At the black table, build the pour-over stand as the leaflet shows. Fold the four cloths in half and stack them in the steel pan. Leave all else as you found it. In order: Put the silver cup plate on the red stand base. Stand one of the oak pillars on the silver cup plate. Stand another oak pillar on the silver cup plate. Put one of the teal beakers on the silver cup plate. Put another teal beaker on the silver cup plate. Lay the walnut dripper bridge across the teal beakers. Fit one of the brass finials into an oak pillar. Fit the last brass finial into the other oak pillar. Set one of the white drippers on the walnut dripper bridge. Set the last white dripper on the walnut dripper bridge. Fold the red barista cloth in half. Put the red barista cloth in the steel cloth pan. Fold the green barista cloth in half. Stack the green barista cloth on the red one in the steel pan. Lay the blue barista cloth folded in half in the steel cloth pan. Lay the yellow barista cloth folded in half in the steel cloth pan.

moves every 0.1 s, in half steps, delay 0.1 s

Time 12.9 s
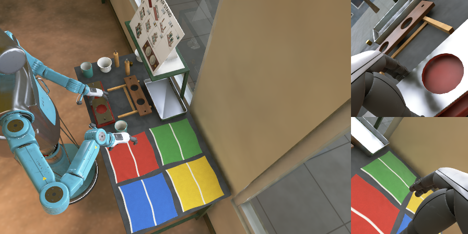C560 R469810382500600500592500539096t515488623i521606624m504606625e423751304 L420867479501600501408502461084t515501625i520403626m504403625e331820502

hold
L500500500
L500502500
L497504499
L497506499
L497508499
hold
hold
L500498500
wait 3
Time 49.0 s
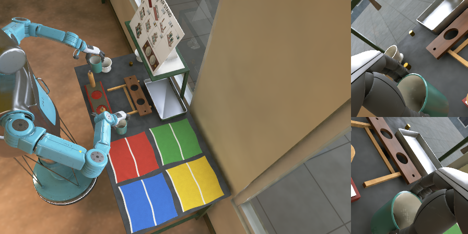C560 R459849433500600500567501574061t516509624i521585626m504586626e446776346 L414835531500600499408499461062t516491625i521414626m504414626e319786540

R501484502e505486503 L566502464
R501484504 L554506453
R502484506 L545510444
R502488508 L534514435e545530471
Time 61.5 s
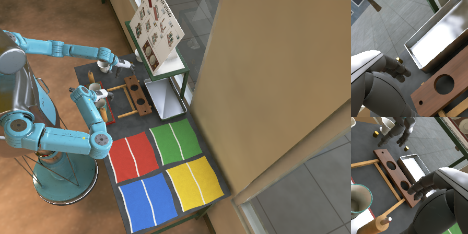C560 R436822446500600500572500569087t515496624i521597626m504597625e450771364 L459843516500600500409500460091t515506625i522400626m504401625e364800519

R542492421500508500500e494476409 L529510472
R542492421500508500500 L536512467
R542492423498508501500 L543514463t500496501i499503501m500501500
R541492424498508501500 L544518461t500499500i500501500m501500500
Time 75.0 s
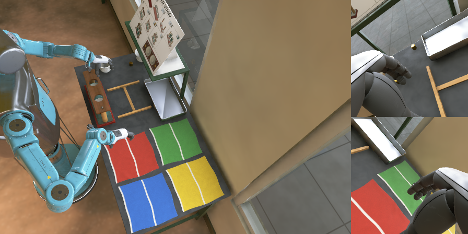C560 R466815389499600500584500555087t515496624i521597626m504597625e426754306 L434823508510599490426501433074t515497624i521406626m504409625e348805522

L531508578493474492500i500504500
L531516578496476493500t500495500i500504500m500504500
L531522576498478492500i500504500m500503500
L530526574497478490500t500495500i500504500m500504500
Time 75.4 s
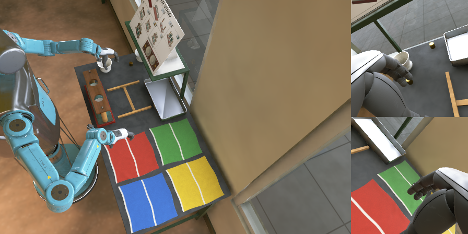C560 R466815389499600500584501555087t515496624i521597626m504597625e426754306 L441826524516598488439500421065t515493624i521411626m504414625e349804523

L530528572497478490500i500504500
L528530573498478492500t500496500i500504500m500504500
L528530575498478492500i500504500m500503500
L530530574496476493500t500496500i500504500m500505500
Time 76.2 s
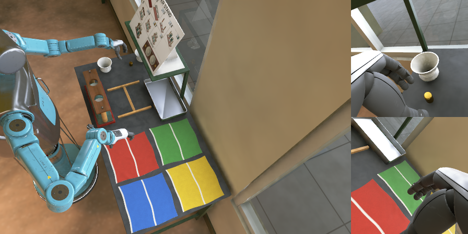C560 R466815389499600500584501555087t515496624i521597626m504597625e426754306 L453838553529595490466500406048t515483624i521420626m504422625e357803521

L517516541498486494500t500496500i500505500m500504500
L512510530501490496500t499508502i500497501m500499501
L507506515t500505501
L502502506
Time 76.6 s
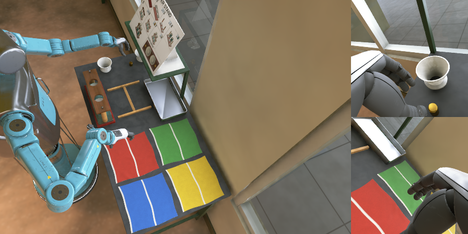C560 R466815389499600500584501555087t515496624i521597626m504597625e426754306 L456841561533594491474500404040t515480624i521425625m504425625e362800520

L500500500500500500500
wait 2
R500504500e501508502 L500506500
R500518500e497532499 L500520500e505526488
R500536500e497554499 L500538500e510550478
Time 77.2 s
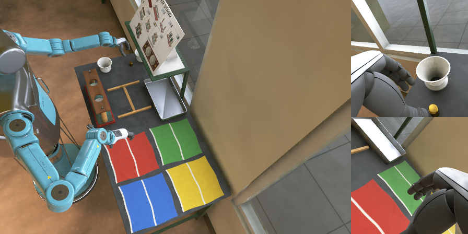C560 R466816389500600500584500555087t515496624i521597626m504597625e426757306 L456842561533594491474500404044t515483625i521424626m504424625e363802519

R500550500e497566499 L500550500e512562473
R502554499e498566501 L500554500e513562475
R500548500e500558500 L500548500e510556480
R500540500e500552500 L500540500e509554482
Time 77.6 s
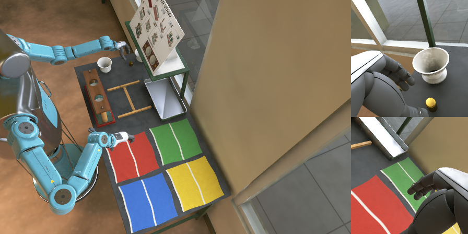C560 R467825389499600500584501555087t515496624i521597626m504597625e425767306 L456851561533594491474500404044t515483625i521424626m504424625e365812515

R500536500e499552498 L500534500e511554482
R500526500e499550498 L500526500e513554481
Re499534498 Le513536483
L500500500
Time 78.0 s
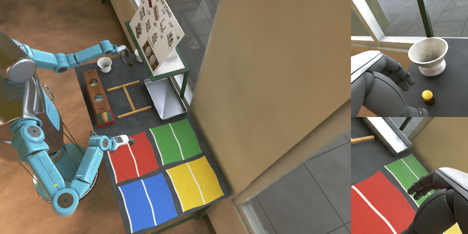C560 R467833389499600500584501555087t515496624i521597626m504597625e425778305 L456858561533594491474500404044t515483625i521424626m504424625e367823511

hold
hold
R500502500
R500502500
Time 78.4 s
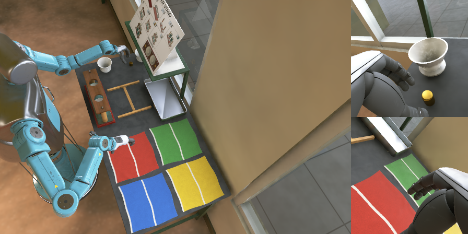C560 R466833389499600500584500555087t515496624i521597626m504597625e425780305 L456858561533594491474500404044t515483625i521424626m504424625e368825510

L503504501
L505506503
L507508502
L507508502
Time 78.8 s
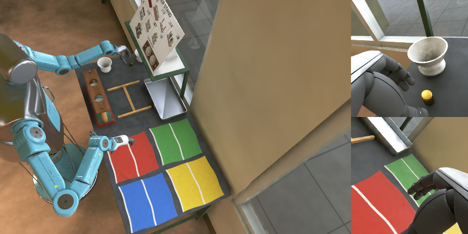C560 R466833389499600500584501555087t515496624i521597626m504597625e425780305 L457859561533594491474500404044t515483625i521424626m504424625e368825510

L507508502
L509508503
L509510503
L508510504
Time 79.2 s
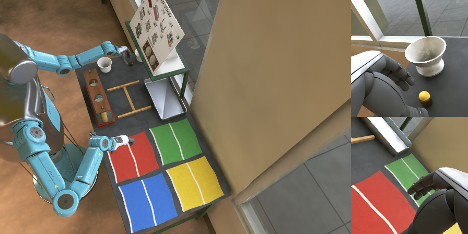C560 R466833389499600500584501555087t515496624i521597626m504597625e425780305 L458860562533594491474500404044t515483625i521424626m504424625e370824510

L507508502
L507508502
L507510502
L508510504
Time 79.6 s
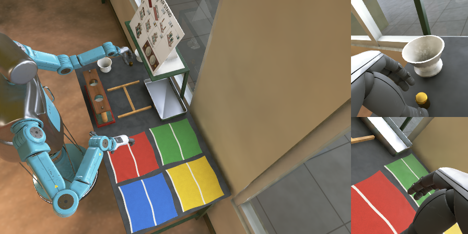C560 R466833389499600500584501555087t515496624i521597626m504597625e425780305 L460863562533594491474500404044t515483625i521424626m504424625e372822510

L507510502
L505510503
L504510501
L504510501
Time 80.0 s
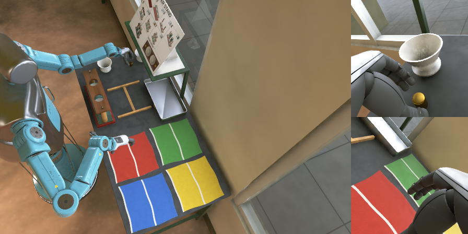C560 R466833389499600500584501555087t515496624i521597626m504597625e425780305 L461865563533594491474500404044t515483625i521424626m504424625e373822510

L503512501
L503512501
L503512501
L502512499
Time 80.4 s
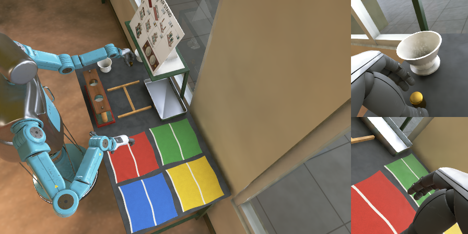C560 R466833389499600500584501555087t515496624i521597626m504597625e425780305 L462867563533594491474500404044t515483625i521424626m504424625e374821510

L500512500
L500512500
L500512500
L500510500
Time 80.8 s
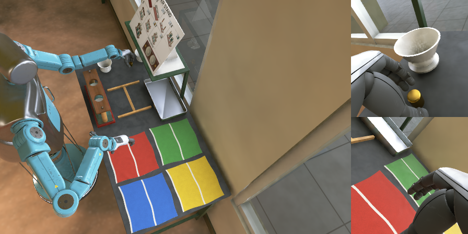C560 R466833389499600500584501555087t515496624i521597626m504597625e425780305 L462869563533594491474500404044t515483625i521424626m504424625e374821510

hold
hold
Lt500498500i500501500m500501500
Lt500494500i500506500m500505500
hold
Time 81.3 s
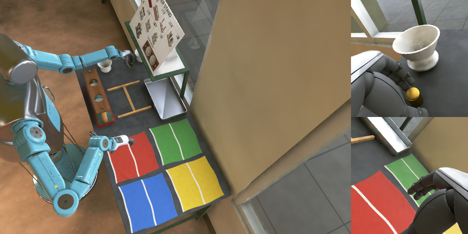C560 R466833389499600500584501555087t515496624i521597626m504597625e425780305 L462870563533594491474500404043t516482625i521424626m504424625e374821510

Lt500494500i500506500m500505500
Lt500495500i500506500m500505500
Lt499495500i500506500m500505500
Lt499495500i500506500m500505500
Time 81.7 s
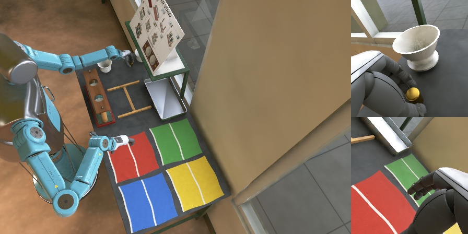C560 R466833389499600500584501555087t515496624i521597626m504597625e425780305 L462870563533594491474500404027t515474625i521433626m504432626e374821510

Lt500495500i500506500m500505500
Lt500495500i500504500m500505500
L500502500t500499500i500501500m500505500
Li500500499m500506499
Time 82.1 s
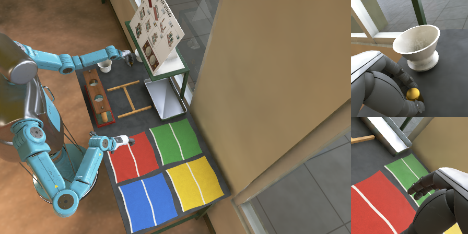C560 R466833389499600500584501555087t515496624i521597626m504597625e425780305 L462870563533594491474500404019t515471625i521437626m504437626e374821510

Lt500494498i500505498m500501499
Lt501487497i500509498m500502499
Lt501485496i500510498m500502499
hold
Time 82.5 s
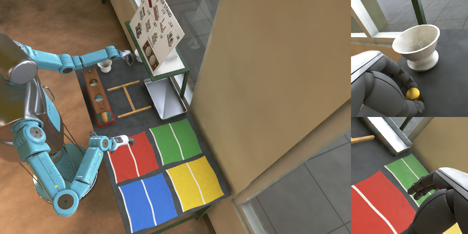C560 R466833389499600500584501555087t515496624i521597626m504597625e425780305 L462871563533594491474500404017t515470625i521438626m504438625e374821510

Lm500504498
hold
hold
L497486499t502486496i499510497
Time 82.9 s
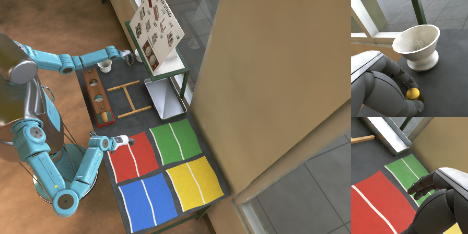C560 R466833389499600500584501555087t515496624i521597626m504597625e425780305 L462871563533594491474500404016t515470625i522438626m504438625e374821510

L496468499
L493450498t502485496
L492442494
L489434487500502500500t502483495i499511496
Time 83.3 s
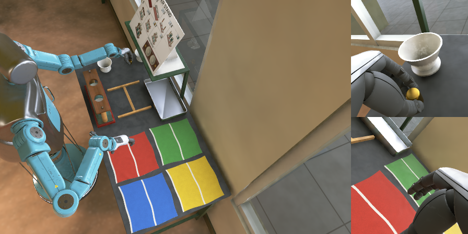C560 R466833389499600500584501555087t515496624i521597626m504597625e425780305 L461862562533594491474500404016t515469625i522438626m504438625e372822510

L487434479500504500500i499512496
L485440465500508500500
L483446455500510500500m500505498
L481454447500512500500
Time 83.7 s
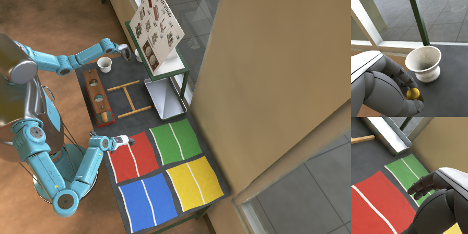C560 R466833389499600500584501555087t515496624i521597626m504597625e425780305 L457849556533594490469501405016t515469625i521438626m504438625e369825509

L480458444498514501500
L481460441498514501500
L481460441500514500500
L481462441500514500500
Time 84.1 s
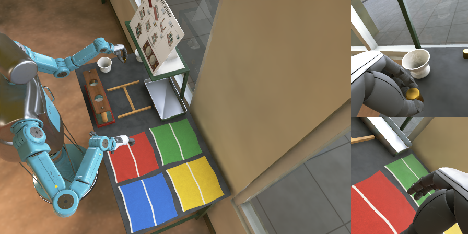C560 R466833389499600500584501555087t515496624i521597626m504597625e425780305 L454841545532594487461501408016t515469625i521438626m504439625e366828507

L479460442498514501500e489506497
L481460441499514503500
L481462441500514500500
L482466438500514500500
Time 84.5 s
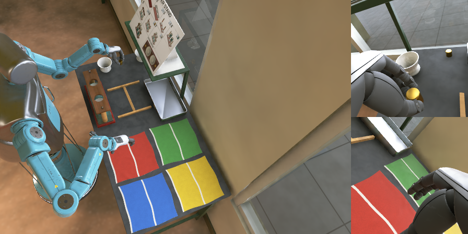C560 R466833389499600500584501555087t515496624i521597626m504597625e425780305 L449832531531594484451501413016t515469625i521438626m504439625e363830505

L484470436498514501500e497502503
L487476433498514501500e494498513
L489482432500514500500e497500503
L490486430500516500500e503504489
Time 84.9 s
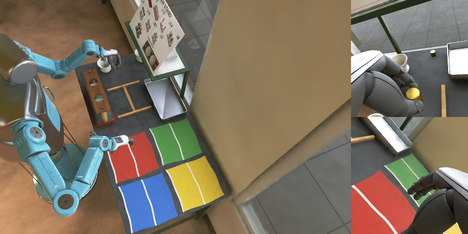C560 R466833389499600500584501555087t515496624i521597626m504597625e425780305 L446827517529594481443501418016t515469625i521438626m504438625e362830506

L491488427498516501500e505504484
L493490427498516501500e502498499
L491492427500514500500e503496503
L492492429500514500500e506500494
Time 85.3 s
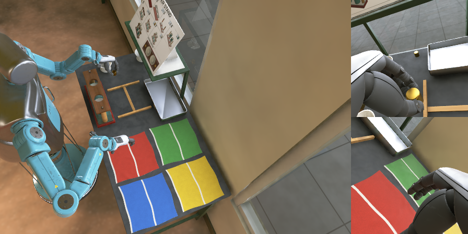C560 R466833389499600500584501555087t515496624i521597626m504597625e425780305 L444825504527594478435501424016t515469625i521438626m504438625e362831504

L493490427498514501500e511498494
L493490427498516501500e513492502
L492490429500516500500t503482495e515494500
L492492429500514500500e518490503
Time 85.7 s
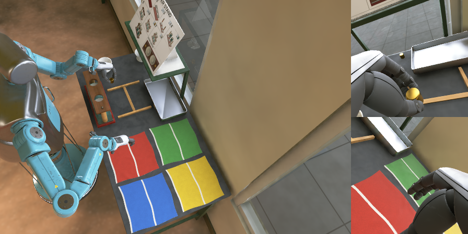C560 R466833389499600500584501555087t515496624i521597626m504597625e425780305 L442823488524594475427501431016t515469625i521438626m504439625e364830504

L491490427500514500500e521488501
L491490427500516500500e523484505
L491490427498516501500e528480510
L490494430498514501500e528480508
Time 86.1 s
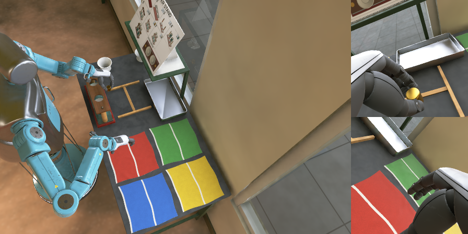C560 R466833389499600500584501555087t515496624i521597626m504597625e425780305 L440821473522594473420501439016t515469625i521438626m504438625e368828504

L487498428498514501500e528482502
L483500428500514500500e526480502
L480504431500514500500e525478507
L481508441498512501500e521480506
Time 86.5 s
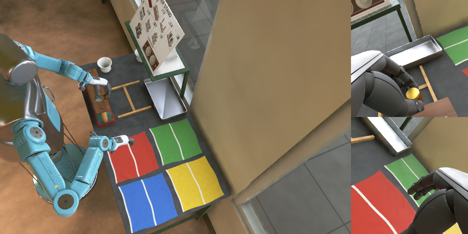C560 R466833389499600500584501555087t515496624i521597626m504597625e425780305 L437821458519594471415501447016t515469625i521438626m504438625e374824505

L483512453498510501500e516486505
L488516468500506500500e505496503
L493518483500504500500
L496512495
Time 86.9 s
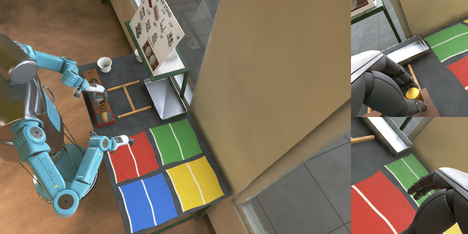C560 R466833389499600500584501555087t515496624i521597626m504597625e425780305 L434824449517594470412501453016t515469625i521438626m504438625e377821506

hold
L500500500
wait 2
L500500500
L500502500
L502506499
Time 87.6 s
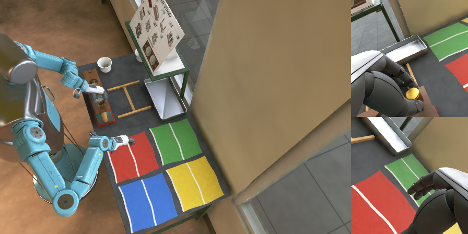C560 R466833389499600500584501555087t515496624i521597626m504597625e425780305 L433825449517594470412501453016t515469625i521438626m504438625e376822506

L500508500
L500508500
L500508500
L500510500
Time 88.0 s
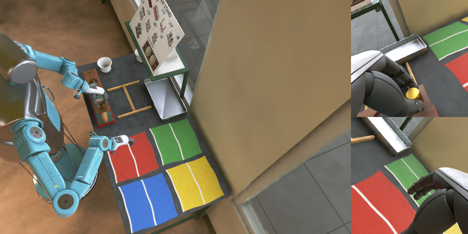C560 R466833389499600500584501555087t515496624i521597626m504597625e425780305 L434827449517594470412501453016t515469625i521438626m504438625e375822506

L500510500
L500510500
L500510500t503482494m501504499
L500510500
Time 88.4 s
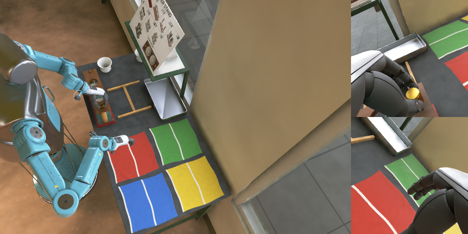C560 R466833389499600500584501555087t515496624i521597626m504597625e425780305 L433829449517594470412501453016t515469625i521438626m504438625e374823507

L500510500
L500510500
L500508500
L500506500
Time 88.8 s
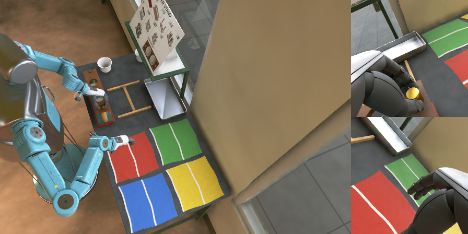C560 R466833389499600500584501555087t515496624i521597626m504597625e425780305 L434831449517594470412501453016t516469625i522438626m505438625e373824507

L500506500
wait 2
L500500500500500500500
hold
R500500500
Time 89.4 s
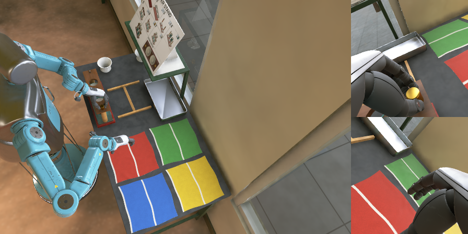C560 R466833389499600500584501555087t515496624i521597626m504597625e425780305 L433831449517594470412501453016t516469625i522438626m505438625e373824507

hold
L500500500
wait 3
Lt501488497i499509497m500503499
Lt500496499i500503499m500501499
Lt500501500i500499500m500499500
Lt500501500i500499500m500498500
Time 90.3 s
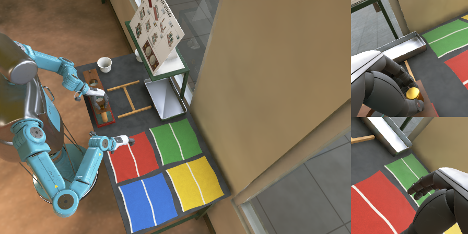C560 R466833389499600500584501555087t515496624i521597626m504597625e425780305 L434831449517594470412501453017t516470625i522437626m505438625e373824507

Lt500502500i500498500m500498500
Lt500502500i500498500m500497500
Lt500506499i500493499m500494500
Lt500510499i500490499m500489500
Lt500510500i500490500m500490500
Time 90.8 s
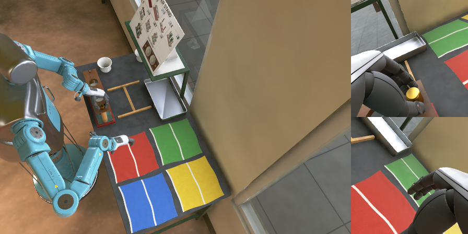C560 R466833389499600500584501555087t515496624i521597626m504597625e425780305 L434831449517594470412501453025t515473625i522433626m505434625e373824507

hold
Li499497500m499497500
Lt500501500
hold
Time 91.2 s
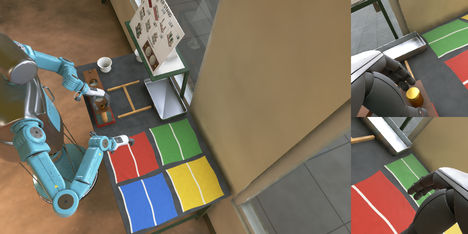C560 R466833389499600500584501555087t515496624i521597626m504597625e425780305 L434831449517594470412501453045t515483625i521424625m504423625e373824507

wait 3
L500486500501500502500
L501470502
L500452513500498500500
L498444528497494499500
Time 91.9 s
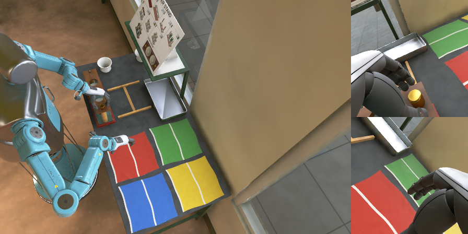C560 R466833389499600500584501555087t515496624i521597626m504597625e425780305 L434828449516594470412500453045t515483625i521423625m504423625e375823506

L500454552497488499500
L501472573497482497500
L500486586497478497500e467492548
L499490589495478497500e460494551
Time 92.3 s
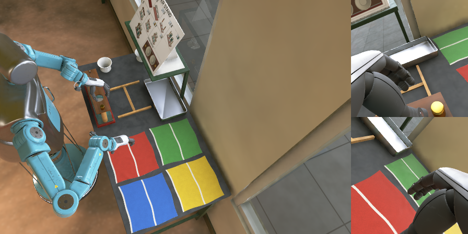C560 R466833389499600500584501555087t515496624i521597626m504597625e425780305 L434819459520593470416501446045t515483625i521423625m504423625e375820510

L502492590496478495500e457494548
L501494588496480495500
L501494588497480497500
L501494588497478497500
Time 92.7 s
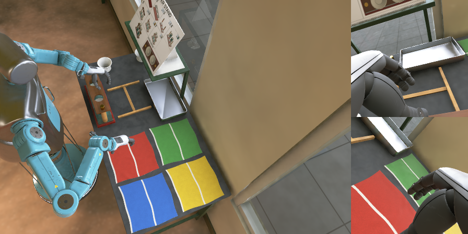C560 R466833389499600500584501555087t515496624i521597626m504597625e425780305 L434817477528591470425501434045t515483625i521423625m504423625e366819520

L499496589496478495500
L497498587496478495500
L494506586496478495500
L492512587496476495500e442492529
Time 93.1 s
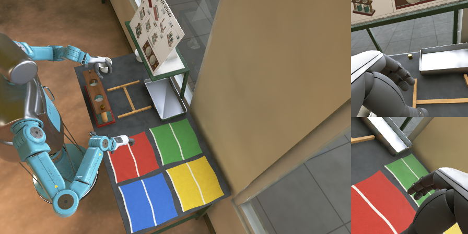C560 R466833389499600500584501555087t515496624i521597626m504597625e425780305 L434816496535590472436501423045t515483625i521423625m504423625e356818527

L488518586498474494500
L485522583498474492500
L482526581498476492500
L482528581498476494500
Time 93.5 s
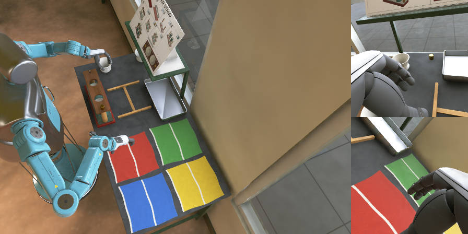C560 R466833389499600500584501555087t515496624i521597626m504597625e425780305 L433819514543587477451501413045t515483625i521423625m504423625e344817532

L483528583498476494500
L482528581498474492500
L482528581498474492500e453494503
L482528581499476492500e461494502
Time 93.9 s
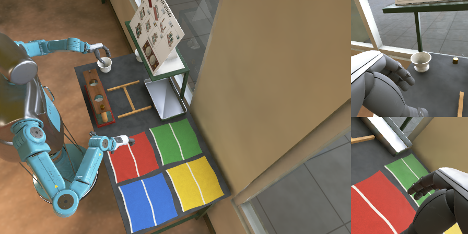C560 R466833389499600500584501555087t515496624i521597626m504597625e425780305 L429825531551584483467501406045t515483625i521423625m504423625e332816533

L484528581500476494500e466496500
L483532579498476494500
L484538574498476494500
L485548566498478494500
